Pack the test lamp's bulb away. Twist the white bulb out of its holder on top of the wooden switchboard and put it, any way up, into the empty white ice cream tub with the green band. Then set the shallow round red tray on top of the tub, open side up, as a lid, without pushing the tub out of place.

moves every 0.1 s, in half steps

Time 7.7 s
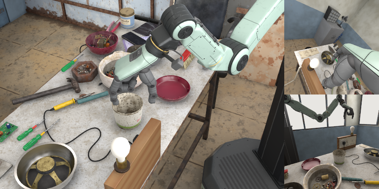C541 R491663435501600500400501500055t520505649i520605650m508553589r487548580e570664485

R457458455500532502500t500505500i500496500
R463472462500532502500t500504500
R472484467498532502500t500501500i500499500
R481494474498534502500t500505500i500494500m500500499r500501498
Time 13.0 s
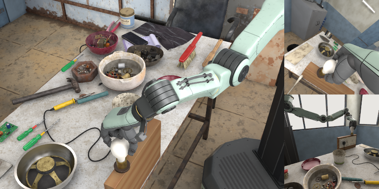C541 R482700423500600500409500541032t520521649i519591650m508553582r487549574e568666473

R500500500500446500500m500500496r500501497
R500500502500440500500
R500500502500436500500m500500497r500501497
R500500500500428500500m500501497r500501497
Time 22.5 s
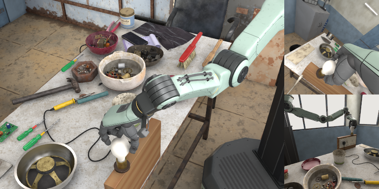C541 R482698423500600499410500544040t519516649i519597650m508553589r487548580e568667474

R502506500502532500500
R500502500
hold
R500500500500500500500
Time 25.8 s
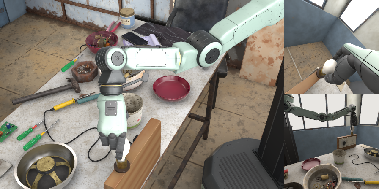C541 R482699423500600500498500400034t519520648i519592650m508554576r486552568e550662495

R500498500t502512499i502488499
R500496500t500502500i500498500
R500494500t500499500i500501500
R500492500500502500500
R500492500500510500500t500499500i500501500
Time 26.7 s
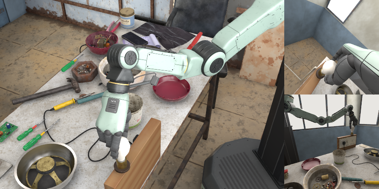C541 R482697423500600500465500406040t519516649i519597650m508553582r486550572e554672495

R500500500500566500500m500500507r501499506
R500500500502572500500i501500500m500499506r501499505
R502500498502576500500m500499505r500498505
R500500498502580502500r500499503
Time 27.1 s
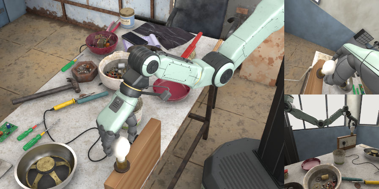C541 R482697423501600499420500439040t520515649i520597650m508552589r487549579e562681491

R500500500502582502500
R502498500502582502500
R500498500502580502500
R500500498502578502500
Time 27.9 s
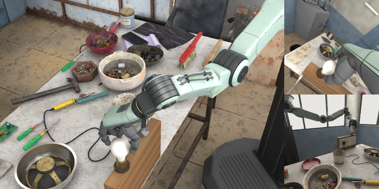C541 R482698423500600499410501544040t520515649i520597650m508552589r487548580e568667474

R500504500502532500500
R500502500502514500500
hold
R500500502500500500500
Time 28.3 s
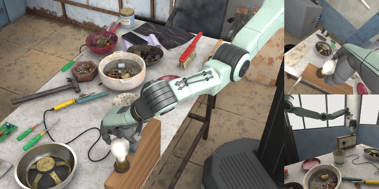C541 R482698423500600500415500553040t520515649i520597650m508552589r487548580e567660471

hold
R500502500t500503500i500497500
R500506500t500505500i500495500
R500506500500498500500
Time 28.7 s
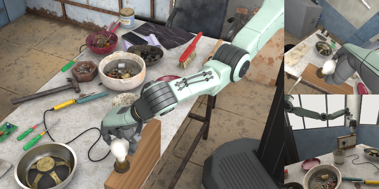C541 R482699423500600500415500553035t520519649i520593650m508552589r487548580e567660472

R500502500500496500500t500504500i500495500
R500502500500490500500t500501500i500497500
R500502500500478500500t500509499i501490499m500500498r500500498
R502502500500464500500t501516497i502484497m500500496r500500496
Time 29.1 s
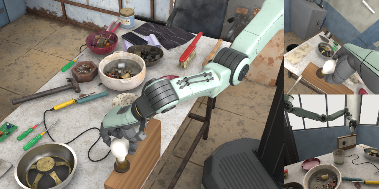C541 R482699423500600500409500542033t519520649i520592650m508552588r487548579e568665473

R502502500500448500500t501519497i502481496
R500500500500438500500t501519497i502479496m500500496r500500496
R500500502498432500500m500500496r500500497
R500500502498426500500m500500496r500500497
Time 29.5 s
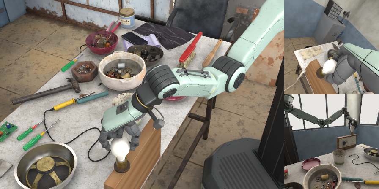C541 R482699423500600500400500495032t520521648i519591650m508552582r487549574e569678480

R500500502500422500500m500500496r500501497
R500500500500420500500
R500500500498420498500t501519497m500500496r500501497
R500500502498420498500
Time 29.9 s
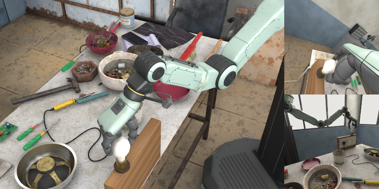C541 R482699423500600501417500445032t519521648i519591650m508553579r487550571e564683489

R500500502498420500500m500501497r500501497
R500500500498420500500
R500500500498428498500
R498500502498440498500r500501499
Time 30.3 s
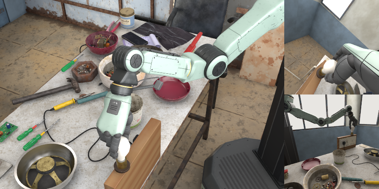C541 R482699423499600500467500406032t519521648i519591650m508553576r487551568e556675494

R500500500500446498500
R500500500500448498500
R500500502498464498500
hold
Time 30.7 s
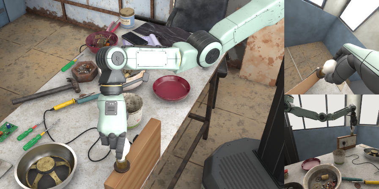C541 R482699423500600500498500400032t519521649i519591650m508553576r487551567e550662495

hold
R500498500t501517497i503482497
R500496500500500500500t500508499i501492499
R500494500t501500500i499500500
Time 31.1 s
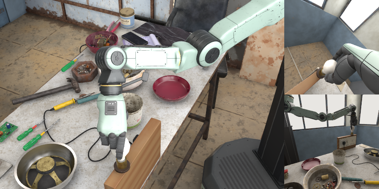C541 R482699423500600500498500400033t519521649i519592650m508553576r487551567e550662495

R500492500500502500500t500499500i499501500
R500490500500510500500
R500492500500520500500t500499500i500501500
R500498500500538500500t500498500i500502500m500500502r500499502
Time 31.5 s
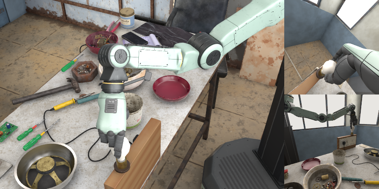C541 R482697423501600500486500401035t519519649i519593650m508553576r487551567e551664495

R500500500500552500500t500496500i501504500m500499507r500498506
R502502500500558502500m500500507r500499506
R502500500500566502500m500500507r500499507
R500500500500572500500m500500507r500499506
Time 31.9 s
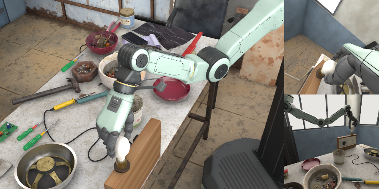C541 R482697423500600500442500419040t519516649i520596650m508553584r487549575e558678494

R500500498500576500500r500499505
R500500498502580500500m500500504
R502502500502582502500r500500502
R502500500502582502500m500500501
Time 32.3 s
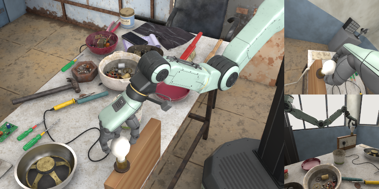C541 R482697423500600499406500467040t519516649i520597650m508553589r487549579e566682487

R500500498502582500500
R500498498502578500500
R500500500504572502500
R500500500504566502500
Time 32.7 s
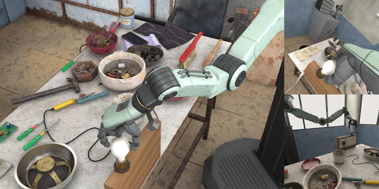C541 R482697423500600499402500518040t519516649i520597650m508553590r487549580e569675478

R500500498502560500500
R502504498502548500500
R500504502502532500500
R500502502500514500500
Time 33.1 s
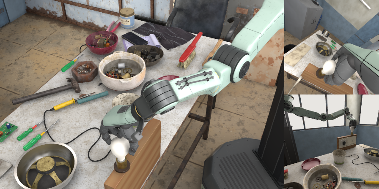C541 R482698423500600500414500552040t519516649i520597650m508553590r487549580e568661472

hold
hold
R500504500t500503500i500497500
R500508500t500505500i500495500
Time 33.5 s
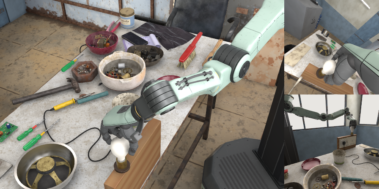C541 R482698423500600500415500553039t519516649i520596650m508553590r487549580e567661472

R500506500500496500500i500495500
R500502500500492500500t500499500i499500500
R500502500500484500500t500506499i500494499m500500499r500500499
R500502500500472500500t501513498i502486498m500500496r500500496
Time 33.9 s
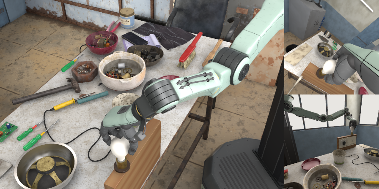C541 R482699423500600500410500545035t520519648i519593650m508553589r487549579e568664473

R500502500500454500500t501519497i503481497
R500500500500440500500m500500496r500500496
R500500500500434500500t501519497i502480497m500500496r500500497
R500500500500428500500m500500496r500500497
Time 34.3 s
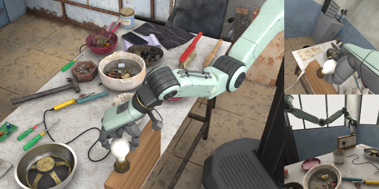C541 R482699423500600500400500500033t519520648i519592650m508553583r487549574e569677479

R500500500500424498500t502519497m500500496r500500497
R500500500500422498500m500500496r500501497
R500500502498420500500
R500500502498420500500m500500497r500501497
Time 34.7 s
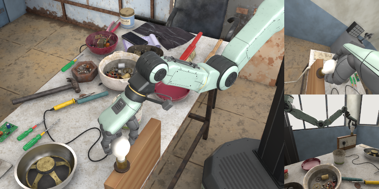C541 R482699423499600501413500450033t520520648i519592650m508553579r487550571e565683488

R500500500498420498500
R500500500500420498500m500501498r500501497
R500500500500424498500
R500500500498436498500
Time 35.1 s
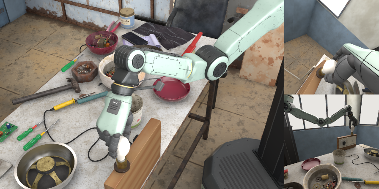C541 R482698423499600501463500407033t520520648i519592650m508554576r487551568e557676494

R500500500498444498500
R500500500500448498500
R500500500500458498500
R500500502498478500500
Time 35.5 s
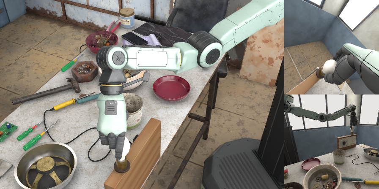C541 R482698423500600500495500400033t520520648i519591650m508554576r487551568e550663495

hold
R500500500500500500500
R500500500
Rt500519497i503481497m500500499r500501500
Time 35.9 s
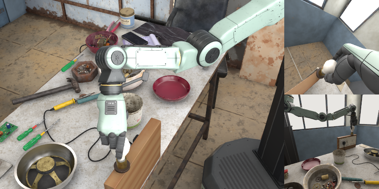C541 R482698423500600500497500400033t520520648i519592650m508554576r487551568e550662495

Rt500512499i502488499
R500498500t500502500i500498500m500500501r500499500
Rt500499500i499500500m500500501r500499500
R500496500i500501500
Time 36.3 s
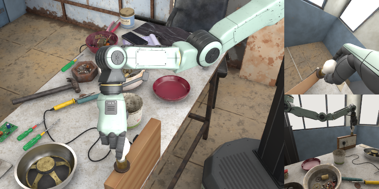C541 R482698423500600500497500400035t520519649i519593650m508554576r487550568e550662495

R500492500500504500500t500499500
R500492500500512500500i500501500
R500494500500526500500t500497500i500503500r500500501
R500498500500542500500m500499506r500499506
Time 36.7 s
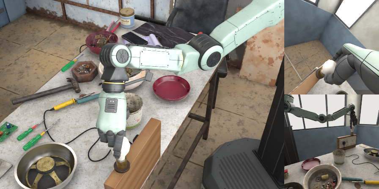C541 R482697423500600500483500402039t520517649i519595650m508554577r487550568e551666495

R502500500500554500500m500498509r500497507
R502502500500560500500m500498509r500498508
R502500498500566500500m500500507r500499506
R500500500502574500500
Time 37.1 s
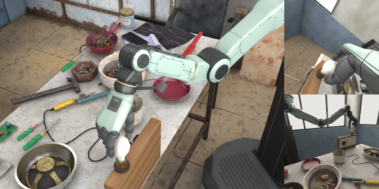C541 R482697423501600499439500421039t520516649i519596650m508552588r487548578e558678493

R500500500502578502500t499500500r500501503
R500500498502580502500m500500501
R502500498502582500500m500500501r500500501
R500498498502582500500
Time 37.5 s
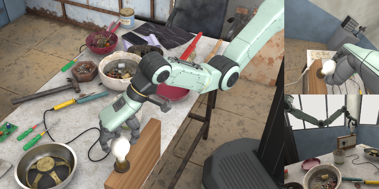C541 R482697423501600499404501471040t519516649i519596650m508552589r487548580e566682486

R500500500502582502500
R500500500502576502500
R500498498502570502500
R502500498502566500500
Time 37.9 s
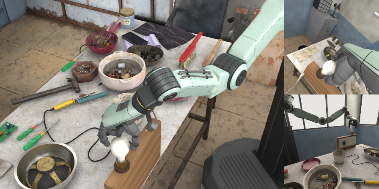C541 R482697423500600499402500521040t519516649i519596650m508552590r487548580e568673477

R502502500502556500500
R500504500502544500500
R500504502502526500500
hold
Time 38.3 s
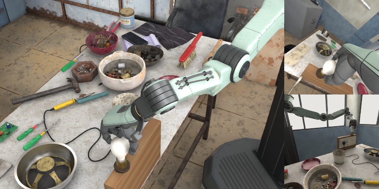C541 R482698423500600500415500553040t519516649i519596650m508552590r487548580e567661472

R500500500
R500500500500500500500
R500500500
Rt500501500i500499500
R500502500t500504500i500496500
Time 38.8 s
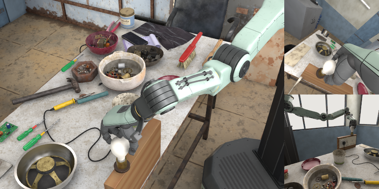C541 R482698423500600500415500553039t519516649i519596650m508552590r487548580e567660471

R500506500t500505500i500495500
R500506500500498500500t500505500i500495500
R500502500500494500500t501500500i501498500
R500502500500486500500t501507499i502491499m500500498r500500498
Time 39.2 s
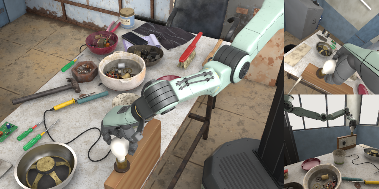C541 R482698423500600500414500551036t519518649i519594650m508552590r487548580e568662472

R500502500500476500500t501515498i502484498m500499496r500500496
R500502500500460500500t501519497i502480497
R500500500500444500500m500500496r500500496
R500500500500436500500t502520497i503480496m500500496r500500497
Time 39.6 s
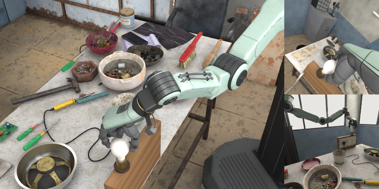C541 R482698423500600500402500518033t519520648i519592650m508552584r487548575e569673477

R500500500500430500500m500500496r500500497
R500500502500426498500m500500496r500501497
R500500502498422498500m500500496r500501497
R500500500498420500500
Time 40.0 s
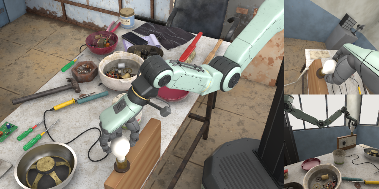C541 R482698423500600500408500461033t519520648i520592650m508552579r487549571e567682485

R500500500498420500500i502480497m500501497r500501497
R500500500500420498500
R500500500500420498500
R500500500498422498500m500501498r500502499
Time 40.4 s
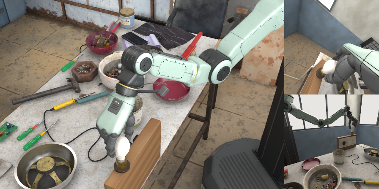C541 R482698423500600501447501415033t519520649i520591650m508553577r487550568e560679492

R500500502498432498500
R500500502498442498500
R500500500498448498500
R500500500500452498500
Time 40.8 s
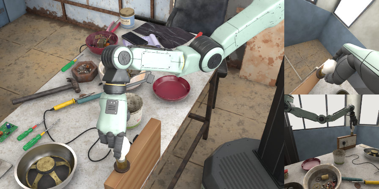C541 R482698423500600500484500401034t519520649i520591650m508554575r487552568e552668495

R500500502500470500500
hold
hold
hold
Rt502510499i501490499
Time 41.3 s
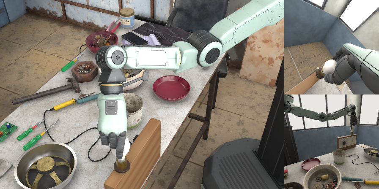C541 R482698423500600500497500400034t519520649i520592650m508554575r487552568e550662495

R500498500t501500500i500499500
R500496500t500499500i500501500
R500494500
R500492500500510500500t499499500i500501500
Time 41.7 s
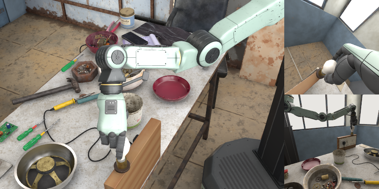C541 R482698423500600500497500400036t519518649i519594650m508554575r487552568e550662495

R500492500500522500500t500499500
R500496500500538500500t500497500i500503500m500499503r500499502
R500500500500552500500m500499507r500498506
R502502500500558500500m500501508r500499506
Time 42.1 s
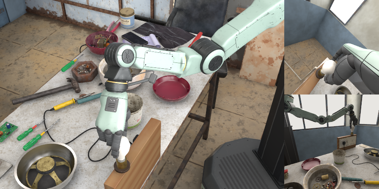C541 R481696423500600500470500405039t519516649i519596650m508553579r487551570e554672495

R502500500500564500500m500500507r500499507
R500500500500572500500m500500507r500499506
R500500498502576500500r500498505
R500500498502580502500m500500504
